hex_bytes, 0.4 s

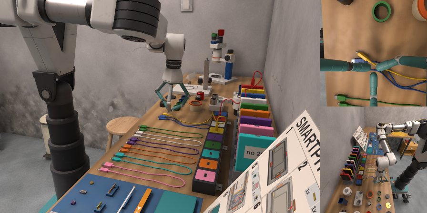R 39 394 927, -5 100 2, 75 5 -66, 12, tips 0 -12 167, 11 6 167, -10 6 168. Base. Camera 409, 0 36 93, 100 1 0

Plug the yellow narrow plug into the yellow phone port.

7989088A3512807911EE8800800800800800800800800800800800800
